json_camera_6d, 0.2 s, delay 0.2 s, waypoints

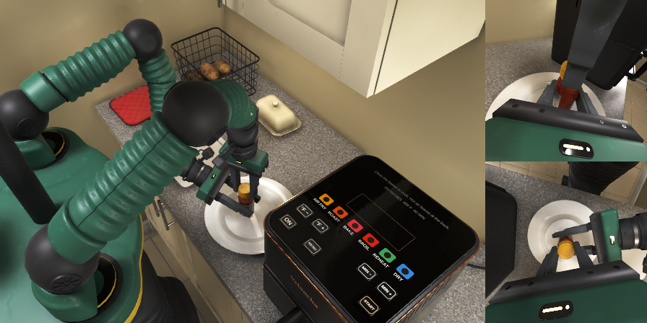R 7 72 1069, 4 67 74, -89 -32 34, 38. L 25 120 1111, 85 52 1, -41 68 -61, 42. Base. Camera 983, -4 -67 -74
{"right": {"position": [0.007, 0.072, 1.069], "rotation": [-0.464, 0.668, -0.582, -0.885, -0.322, 0.336], "gripper": 0.038}, "left": {"position": [0.025, 0.120, 1.111], "rotation": [0.324, -0.513, -0.795, -0.409, 0.682, -0.606], "gripper": 0.042}, "base": [0.000, 0.000, 0.000]}

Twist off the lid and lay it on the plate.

{"right": {"position": [0.007, 0.072, 1.069], "rotation": [0.406, 0.664, -0.628, -0.913, 0.324, -0.247], "gripper": 0.000}, "left": {"position": [0.024, 0.120, 1.111], "rotation": [0.323, -0.509, -0.798, -0.406, 0.687, -0.603], "gripper": 0.033}, "base": [0.001, 0.000, -0.001]}
